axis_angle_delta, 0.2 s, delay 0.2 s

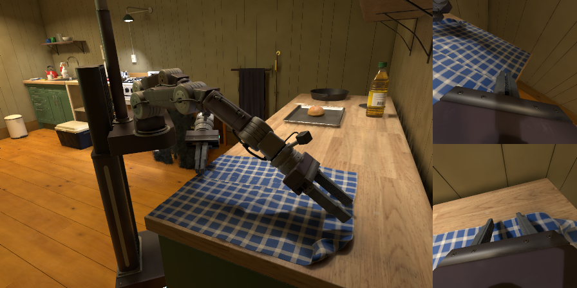R 452 -812 942, 58 -58 -57, -71 -71 1, 60. L 186 -497 945, -30 -82 -48, -94 34 0, 5. Camera 52 -1214 1297, 24 90 -35, 96 -28 -5

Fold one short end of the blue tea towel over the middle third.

right position: 0.9 1.1 2.1; rotation: 0.43 -0.90 0.00 0.5; gripper: 6.4
left position: 1.0 1.4 0.4; gripper: 0.7
